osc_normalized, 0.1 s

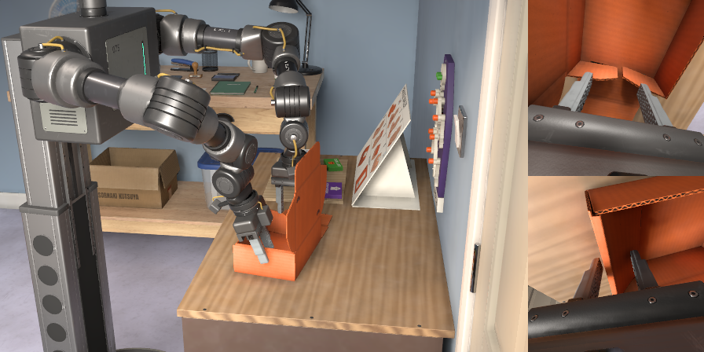R 511 -147 59, 29 18 -94, -4 98 18, 42. L 530 65 76, 1 0 -100, -100 5 -1, 66. Base. Camera 902 -1486 785, -26 90 -36, 96 27 -2

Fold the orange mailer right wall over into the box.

[0.002, -0.005, -0.045, -0.072, 0.000, -0.021, 0.24, 0.000, 0.000, 0.000, 0.000, 0.000, 0.000, -0.22, 0.000, 0.000, 0.000]
